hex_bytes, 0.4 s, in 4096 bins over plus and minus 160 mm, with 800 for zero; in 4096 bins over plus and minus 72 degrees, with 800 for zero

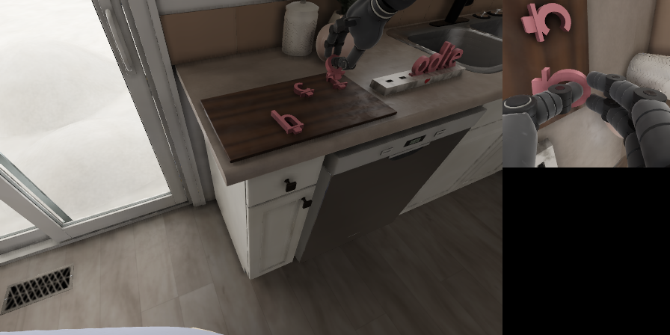R 239 285 703, -20 78 60, -20 -63 75, 3, tips 0 -15 176, 15 10 178, -15 10 178. Base. Head 22 47. Camera 402, 0 73 68, 100 0 0

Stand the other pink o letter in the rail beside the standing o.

3777D06F55E883C7CCFF0800800800800800800800800800800800800800800
